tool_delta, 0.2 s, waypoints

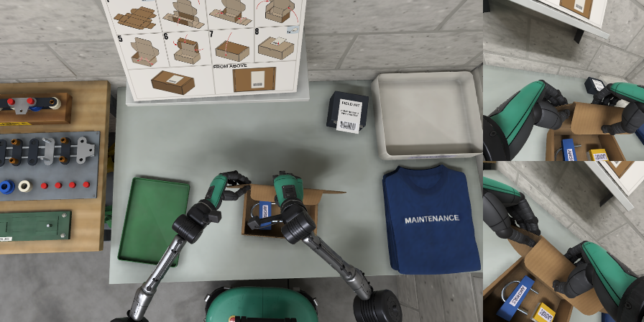R 108 1016 119, -1 100 3, -7 -3 100, 30, tips 16 20 125, 21 65 125, 4 65 125, -13 61 122, -27 63 109. L 14 1014 134, 81 57 11, 13 0 -99, 0, tips 17 -42 122, 21 -54 124, 4 -56 124, -12 -58 122, -28 -60 109. Base. Camera 1211, 0 98 20, 100 0 0

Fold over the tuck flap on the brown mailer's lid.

R500501500500500500483t500510498i500495499m500498500r500500500l500500500 L499501502500500500500t504475487i498516493m501509496r500503499l500500500 B500500500
